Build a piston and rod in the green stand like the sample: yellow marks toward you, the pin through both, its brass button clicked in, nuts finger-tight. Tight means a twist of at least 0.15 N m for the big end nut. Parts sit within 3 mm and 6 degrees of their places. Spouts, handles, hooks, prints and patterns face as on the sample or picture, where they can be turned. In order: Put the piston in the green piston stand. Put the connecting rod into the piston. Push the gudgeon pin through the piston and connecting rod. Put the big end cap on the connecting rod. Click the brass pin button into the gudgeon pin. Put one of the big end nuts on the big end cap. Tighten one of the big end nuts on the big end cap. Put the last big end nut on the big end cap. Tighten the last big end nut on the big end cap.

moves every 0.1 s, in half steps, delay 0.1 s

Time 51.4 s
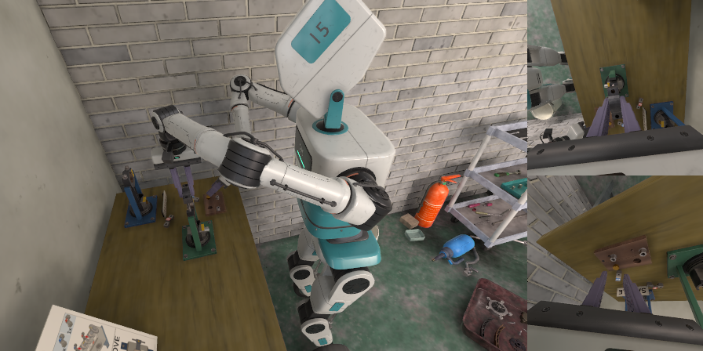C537 R437684465438576519472501404038e472593516 L433642412498600504403500474023e487574357

L498506502
L498508502
L500510502
L500510500
L500508500
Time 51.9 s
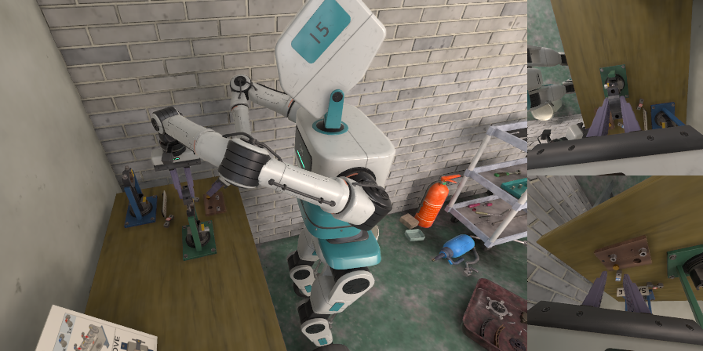C537 R437684465438576519472501404038e472593516 L432644413499600503403500474023e486575358

L500508500
L500510500
L500510500
L500510500
L500508500
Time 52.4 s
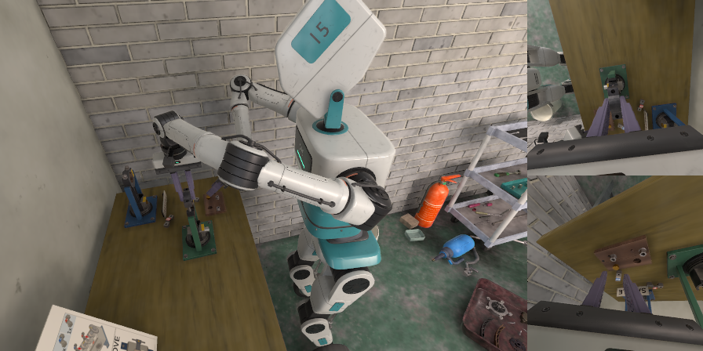C537 R437684465438576519472501404038e472593516 L432647412499600503403500474023e486576357

L500508500
L500510500
L502510500
L502510500
L500508500
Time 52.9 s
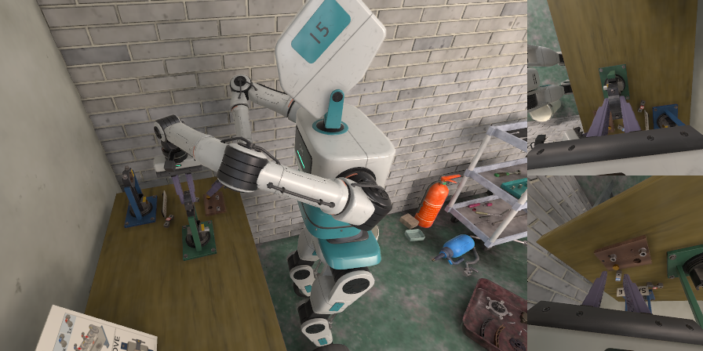C537 R437684465438576519472501404038e472593516 L432650412499600503403500474023e485577357

L500508500
L500508500
L500506500
L500504500
hold
